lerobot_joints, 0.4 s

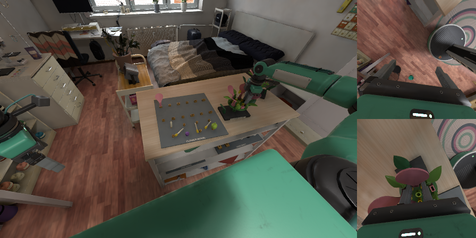R joints 98 83 -106 89 91 -81 124, 514 -624 961, 0 0 -100, -88 47 0, 26. L joints 99 66 -81 133 -77 100 -168, 411 285 1104, -1 1 -100, -83 -55 0, 110. Torso joints 659. Base. Camera 136 -20 1448, 60 -24 -76, -36 -93 1
{"right_j1.pos": 97.9, "right_j2.pos": 83.1, "right_j3.pos": -106.5, "right_j4.pos": 88.7, "right_j5.pos": 91.3, "right_j6.pos": -81.1, "right_j7.pos": 123.6, "right_grip.pos": 23, "left_j1.pos": 98.5, "left_j2.pos": 66.0, "left_j3.pos": -81.4, "left_j4.pos": 133.1, "left_j5.pos": -76.5, "left_j6.pos": 100.0, "left_j7.pos": -168.0, "left_grip.pos": 100, "t1.pos": 658.7, "forward.pos": 0.0, "left.pos": 0.0, "turn_left.pos": 0.0}

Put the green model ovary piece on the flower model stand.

{"right_j1.pos": 101.2, "right_j2.pos": 83.8, "right_j3.pos": -102.5, "right_j4.pos": 91.2, "right_j5.pos": 91.2, "right_j6.pos": -88.3, "right_j7.pos": 120.4, "right_grip.pos": 39, "left_j1.pos": 98.5, "left_j2.pos": 66.1, "left_j3.pos": -81.4, "left_j4.pos": 133.1, "left_j5.pos": -76.5, "left_j6.pos": 100.0, "left_j7.pos": -168.0, "left_grip.pos": 100, "t1.pos": 658.7, "forward.pos": -0.1, "left.pos": 0.0, "turn_left.pos": 0.0}
